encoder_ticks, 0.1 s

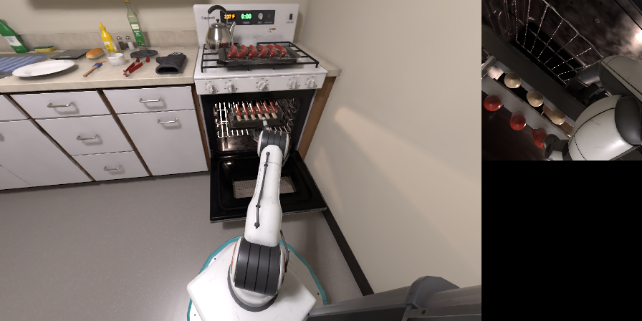R joints 52 68 74 140 61 -8, 679 -664 609, 71 -41 57, 44 -38 -81, 72, tips 25 47 174, 29 141 176, 5 140 177, -20 133 172, -41 117 154. Torso joints 185. Base. Head -40 46. Camera 4 102 1253, 53 -45 -72, -64 -77 0
2635,2818,2893,3646,2747,1958,72,25,47,174,29,141,176,5,140,177,-20,133,172,-41,117,154,185,0,0,2048,1593,2569

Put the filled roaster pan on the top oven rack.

2635,2821,2890,3645,2755,1958,77,23,37,176,30,138,177,7,135,177,-17,130,173,-41,114,154,185,0,0,2048,1594,2569
